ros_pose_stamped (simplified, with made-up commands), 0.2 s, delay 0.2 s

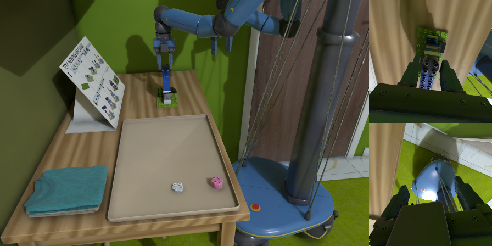R 327 -266 157, 0 1 -100, -63 -78 0, 94. L 560 -37 140, 0 0 -100, -95 -30 0, 41. Base. Camera 194 1153 574, 20 -84 -51, -98 -22 -2
right_pose: {position: {x: 0.3268, y: -0.2665, z: 0.1574}, orientation: {x: -0.943, y: 0.333, z: 0.003, w: 0.002}}
right_gripper: {position: 0.0940}
left_pose: {position: {x: 0.5599, y: -0.0372, z: 0.1399}, orientation: {x: -0.805, y: 0.593, z: 0.001, w: 0.002}}
left_gripper: {position: 0.0409}
base: {forward: 0.0000, left: 0.0000, turn_left: 0.000}

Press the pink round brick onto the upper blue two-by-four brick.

right_pose: {position: {x: 0.3264, y: -0.2664, z: 0.1576}, orientation: {x: -0.943, y: 0.333, z: 0.002, w: 0.002}}
left_pose: {position: {x: 0.5588, y: -0.0364, z: 0.1490}, orientation: {x: -0.805, y: 0.593, z: 0.001, w: 0.002}}
base: {forward: -0.0001, left: 0.0000, turn_left: 0.000}
